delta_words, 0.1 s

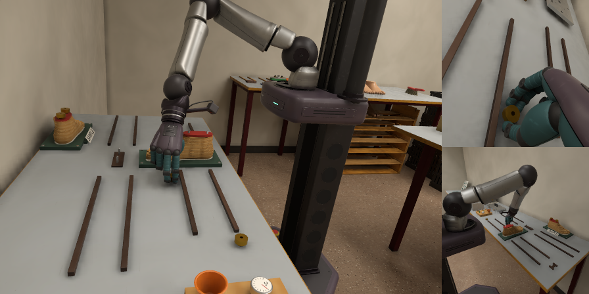R -91 363 714, 0 100 0, -3 0 -100, 20, tips 15 27 124, 24 62 125, 6 62 125, -10 40 66, -21 39 59. Base. Camera 378, 3 35 93, 100 -10 0

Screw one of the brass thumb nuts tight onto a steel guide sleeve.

R right 2 up 14 away 4 ccw 1 close 16t501515497i499494499m500497498r500500497l500500498
